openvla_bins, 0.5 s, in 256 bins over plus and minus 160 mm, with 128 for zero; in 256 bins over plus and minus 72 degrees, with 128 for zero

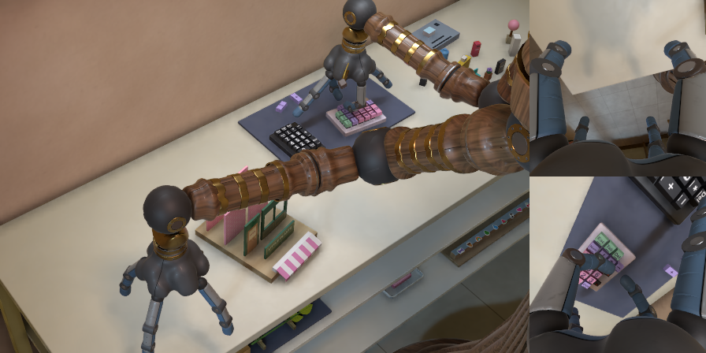R 207 -195 2177, -8 72 69, -49 -63 60, 19, tips 0 -20 163, 144 0 159, 0 19 163, -146 0 157. L -172 253 1579, -3 70 71, 39 -65 65, 195, tips 0 110 179, 110 0 179, 0 -110 179, -110 0 179. Base. Camera 1469, 3 -70 -72

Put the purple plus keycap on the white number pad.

131 95 140 133 146 130 26 128 128 128 128 128 128 128 128 128 128 128 128 128 128 128 128 128 128 255 128 128 128 128 128 128 128 128 128 128 128 128 128 128 128
